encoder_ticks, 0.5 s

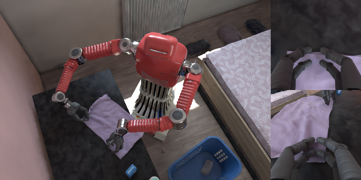R joints 73 62 -67 76 130 -75 6, 577 -311 771, 3 79 -61, 100 -4 -1, 3, tips 19 -9 146, 18 9 146, -18 9 146, -18 -9 146. L joints 105 9 -105 76 -103 62 -35, 678 -45 770, 40 -13 -91, -32 -95 0, 19, tips 18 18 146, 18 -18 147, -18 -18 146, -18 17 146. Torso joints 268. Camera 992 244 2355, -43 -19 -88, -43 90 2
2877,2748,1285,2918,3527,1195,2112,3,19,-9,146,18,9,146,-18,9,146,-18,-9,146,3245,2145,857,2908,875,2749,1645,19,18,18,146,18,-18,147,-18,-18,146,-18,17,146,268

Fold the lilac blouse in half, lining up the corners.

2874,2747,1285,2915,3526,1197,2108,3,19,-9,147,18,9,147,-18,10,146,-18,-9,146,3241,2143,855,2905,872,2746,1646,19,18,18,146,18,-18,147,-18,-18,147,-18,18,147,268
